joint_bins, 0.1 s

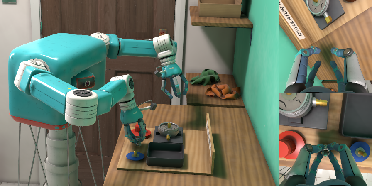R joints 78 50 -72 128 69 -84 -152, 396 -123 870, 27 9 -96, -38 -90 -19, 15, tips 0 -14 122, 15 0 122, 0 15 122, -14 0 122. L joints 75 48 -49 117 -108 98 -75, 468 140 972, 36 -11 -92, -84 -47 -28, 41, tips 0 28 123, 27 0 123, 0 -27 123, -27 0 123. Torso joints 375. Base. Camera 917 -1577 1560, -32 89 -32, 94 34 2

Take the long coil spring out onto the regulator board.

128 128 128 128 128 128 128 1 128 128 128 128 128 128 128 128 128 128 128 128 128 128 128 128 128 128 128 83 128 128 128 128 128 128 128 128 128 128 128 128 128 128 128 128
